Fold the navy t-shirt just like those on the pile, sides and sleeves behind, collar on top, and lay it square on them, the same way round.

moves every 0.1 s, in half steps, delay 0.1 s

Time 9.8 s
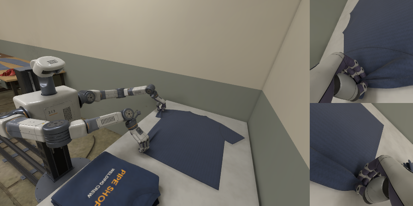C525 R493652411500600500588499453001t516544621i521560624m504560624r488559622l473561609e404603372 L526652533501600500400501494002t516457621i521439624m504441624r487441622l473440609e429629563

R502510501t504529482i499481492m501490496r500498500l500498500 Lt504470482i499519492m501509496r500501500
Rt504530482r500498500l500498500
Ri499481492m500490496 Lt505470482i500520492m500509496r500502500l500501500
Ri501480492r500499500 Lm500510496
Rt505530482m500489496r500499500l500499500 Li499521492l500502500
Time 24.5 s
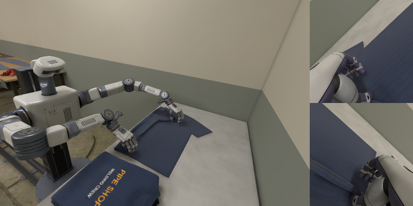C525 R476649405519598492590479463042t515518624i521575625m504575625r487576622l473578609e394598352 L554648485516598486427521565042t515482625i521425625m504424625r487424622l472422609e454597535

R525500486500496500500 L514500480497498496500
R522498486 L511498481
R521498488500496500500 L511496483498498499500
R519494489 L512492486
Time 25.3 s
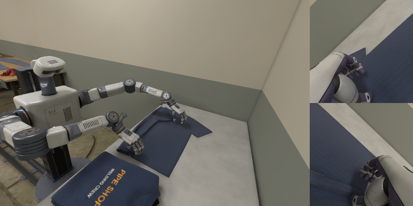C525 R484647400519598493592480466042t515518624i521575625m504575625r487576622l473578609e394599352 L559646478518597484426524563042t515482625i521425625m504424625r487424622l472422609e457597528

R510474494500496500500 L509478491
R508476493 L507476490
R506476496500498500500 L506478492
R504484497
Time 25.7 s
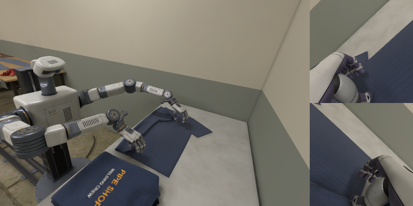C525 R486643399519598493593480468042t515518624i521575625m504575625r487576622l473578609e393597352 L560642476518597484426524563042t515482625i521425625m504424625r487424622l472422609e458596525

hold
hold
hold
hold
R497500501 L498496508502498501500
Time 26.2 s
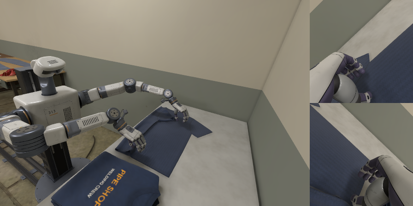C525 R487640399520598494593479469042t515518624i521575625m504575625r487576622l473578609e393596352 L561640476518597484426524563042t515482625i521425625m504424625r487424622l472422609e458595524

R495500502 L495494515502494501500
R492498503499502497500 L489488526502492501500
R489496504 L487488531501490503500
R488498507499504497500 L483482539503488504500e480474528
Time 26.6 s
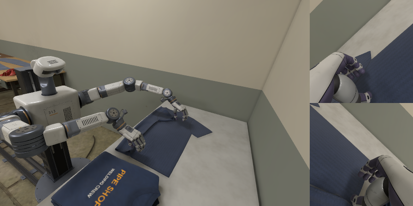C525 R486640399520598493592479468042t515518624i521575625m504575625r487576622l473578609e393596352 L560639478518597485424523561042t515482625i521425625m504424625r487424622l472422609e457594526

R485498508499504497500 L480482546503484504500e475468532
R482498509499504497500 L474480552503482504500e467466540
R480498510497506496500 L471480559502480505500
R480498510497506496500 L468478565504480506500
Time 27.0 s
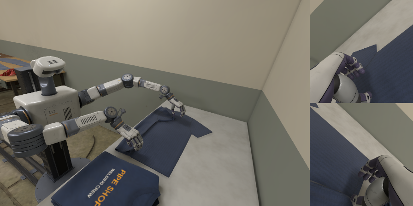C525 R483639400522597492591477466042t515518624i521575625m504575625r487576622l473578609e392595351 L556636487517598488418521553042t515482625i521425625m504424625r487424622l472422609e452588533

R479500512497506496500 L467480568504478506500
R477500511499506497500 L464484569505476507500
R476500513498506495500 L461488570505476507500
R476500513498506495500 L461490570505478507500
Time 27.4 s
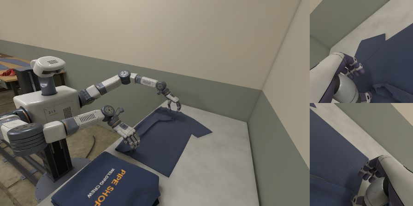C525 R479639402524597490589474463042t515518624i521575625m504575625r487576622l473578609e392594351 L550632500515599493410516541042t515482625i521425625m504424625r487424622l472422609e444583541

R479502512497504496500 L460492572503480508500
R479504512497504496500 L458494571502480510500e462492537
R479506512 L458496568502482510500
R479508512498502495500 L460496563504484511500
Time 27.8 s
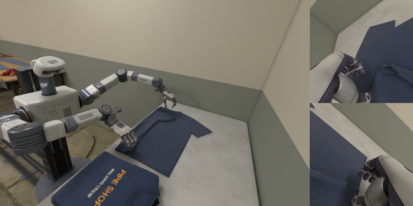C525 R474640405527595487587470460042t515518624i521575625m504575625r487576622l473578609e392593352 L541630515509600497404510526042t515482625i521425625m504424625r487424622l472422609e436581550

R480510510 L460498558502484510500
R482510509497502496500 L465498554503484508500
R485510508499504497500 L465498548503486508500
R488508507 L471498541501488507500
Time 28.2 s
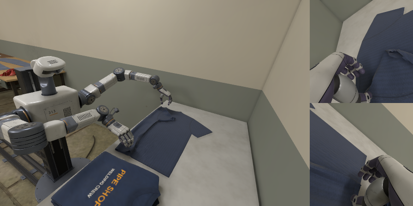C525 R471641407530594486585467460042t515518624i521575625m504575625r487576622l473578609e392593352 L533630527504600499401504516042t515482625i521425625m504424625r487424622l472422609e430582556

R490508506499502497500 L474498534502490505500
R493506505 L481500526502494505500
R494506504 L486500520503496504500
L492502512
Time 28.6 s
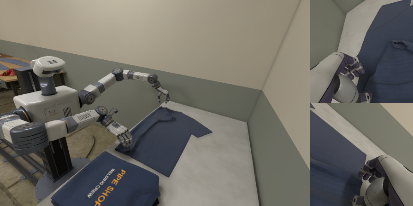C525 R469642408531594485584466459042t515518624i521575625m504575625r487576622l473578609e393593353 L529629533500600500401500510042t515482625i521425625m504424625r487424622l472422609e426583560

L497500505500498500500
hold
hold
hold
R500504500
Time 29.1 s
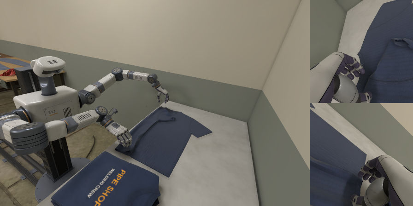C525 R469643408531594485584466459042t515518624i521575625m504575625r487576622l473578609e393594353 L528630534500600500400500509042t515482625i521425625m504424625r487424622l472422609e425583560

R500506500
R499510502
R502510501
R502510501
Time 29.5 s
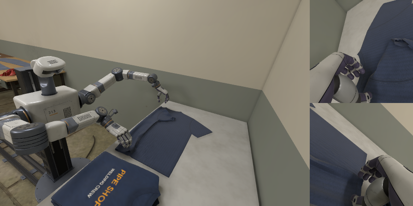C525 R469644408531594485584466459042t515518624i521575625m504575625r487576622l473578609e393594353 L528630534500600500400500509042t515482625i521425625m504424625r487424622l472422609e425583560

R500510500
R500510500500502500500
R500510500
R502510501
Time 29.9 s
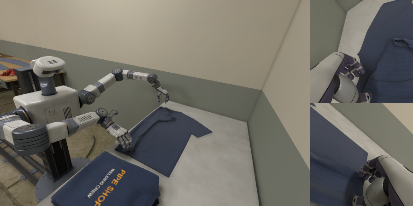C525 R469646408531594485584466458042t515518624i521575625m504575625r487576622l473578609e394595353 L528629534500600500400500509042t515482625i521425625m504424625r487424622l472422609e425583560

R500510500
R500512500
R500510500
R500510500
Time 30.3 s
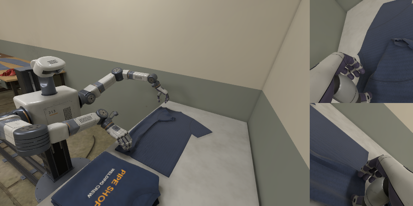C525 R469648408531594485584466458042t515518624i521575625m504575625r487576622l473578609e394596353 L528630534500600500400500509042t515482625i521425625m504424625r487424622l472422609e425583560

R501510498
R500500500
hold
hold
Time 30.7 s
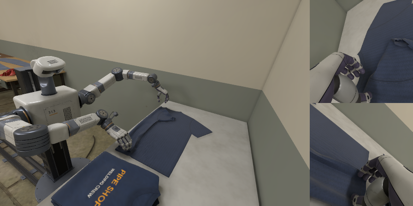C525 R469649408531594485584466458041t515520624i521575625m504575625r487576622l473578609e394597353 L528629534500600500400500509042t515482625i521425625m504424625r487424622l472422609e425583560

Rt500498500
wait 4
R497500501t501499501
R494500504
R491502505t501498501
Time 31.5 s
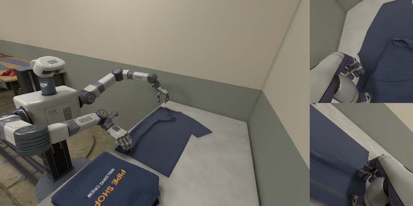C525 R469648408531594485584466458042t515519624i521575625m504575625r487576622l473578609e394596353 L528630534500600500400500509042t515482625i521425625m504424625r487424622l472422609e425583560

R490502506t500498500
R488502505
R488502507
R486502506
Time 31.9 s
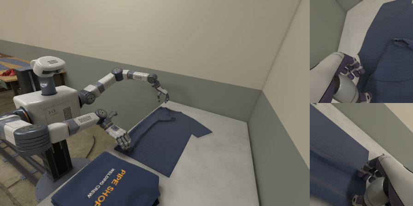C525 R467648409531594485584466458041t516519625i521575625m504575625r487576622l473578609e394596353 L528630534500600500400500509042t515482625i521425625m504424625r487424622l472422609e425583560

R485502508498500499500t500497500
R485500508
R485502508t499497500
R485502508
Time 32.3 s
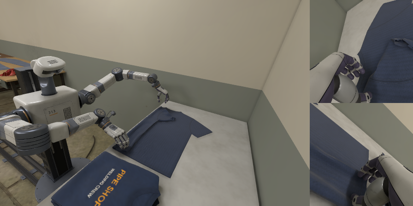C525 R464648411531594484584465458041t515519624i521575625m504575625r487576622l473578609e394596354 L528630534500600500400500509042t515482625i521425625m504424625r487424622l472422609e425583560

R486502506t499497500
R488502507
R490502506
R490502506t500496500
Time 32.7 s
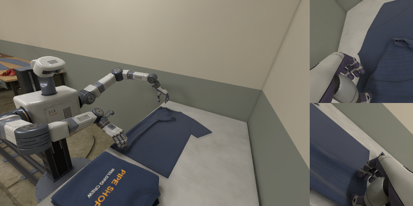C525 R462649412531594484584465458041t515519624i521575625m504575625r487576622l473578609e394595354 L528630534500600500400500509042t515482625i521425625m504424625r487424622l472422609e425583560

R492500503
R495500502t500496501
R497502501
hold
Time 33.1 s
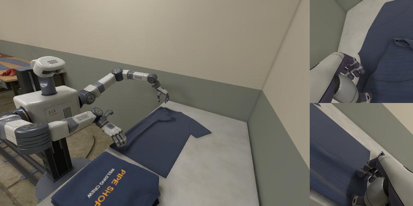C525 R460648413531594484584465458042t515518624i521575625m504575625r487576622l473578609e395595354 L528630534500600500400500509042t515482625i521425625m504424625r487424622l472422609e425583560

hold
R500502500t499496500
hold
R500500500
R500490500
R503480499t500496500
R504468497
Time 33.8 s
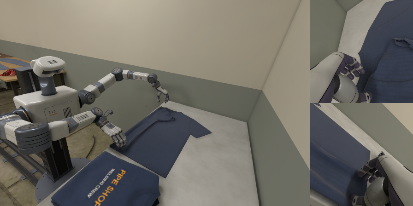C525 R460648413531594484584465458043t515517624i521575625m504575625r487576622l473578609e395595355 L528630534500600500400500509042t515482625i521425625m504424625r487424622l472422609e425583560

R508464497500498500500t500501500
R514464494502498505500t500503500
R527468491505496509500
R546472487505494512500
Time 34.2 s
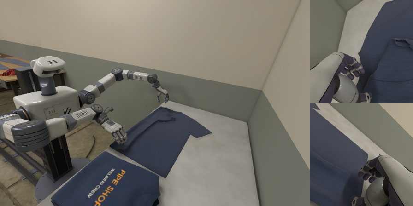C525 R461643413531594484584466459045t515515624i521575625m504575625r487576622l473578609e393592354 L528629534500600500400500509042t515482625i521425625m504424625r487424622l472422609e425583560

R563476486507492512500
R577480484506492514500
R584486483506492514500
R585494481506492514500
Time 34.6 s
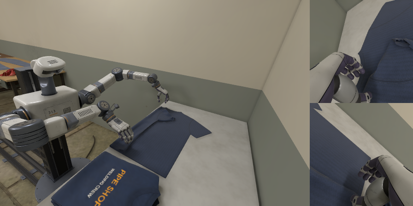C525 R470637410523597489588474461043t515518624i521575625m504575625r487576622l473578609e393591354 L528629534500600500400500509042t515482625i521425625m504424625r487424622l472422609e425583560

R580500482506492514500
R577504484505492512500
R576506486504492511500
R571508486504494511500
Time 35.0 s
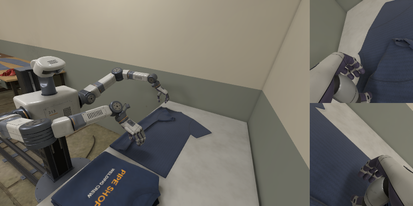C525 R485636407514599494593485465043t515518624i521575625m504575625r487576622l473578609e397594360 L528629534500600501400500509042t515482625i521425625m504424625r487424622l472422609e425583560

R569510487504494511500
R564512487504494511500
R559512489503496508500
R549514491503496508500
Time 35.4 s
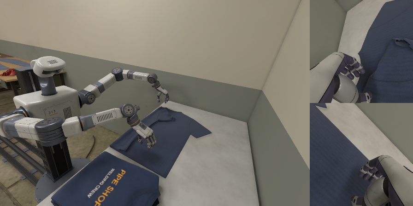C525 R500638404505600498595495470043t515518624i521575625m504575625r487576622l473578609e402598370 L528630534500600501400500509042t515482625i521425625m504424625r487424622l472422609e425583560

R541514493
R532512493501498503500
R522508495501498503500
R513506497
